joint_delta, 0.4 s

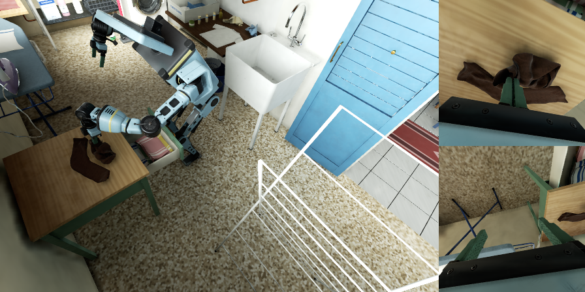R joints 116 76 -51 140 91 -100 62, 406 -316 962, 41 0 -91, 0 100 0, 110. L joints 108 18 -67 72 62 -96 55, 652 123 793, 16 2 -99, -13 99 0, 2. Torso joints 292. Base. Camera 645 1052 1806, -43 -40 -81, -77 62 10

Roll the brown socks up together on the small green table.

R499500500500499501500500 L526521502574509472532501
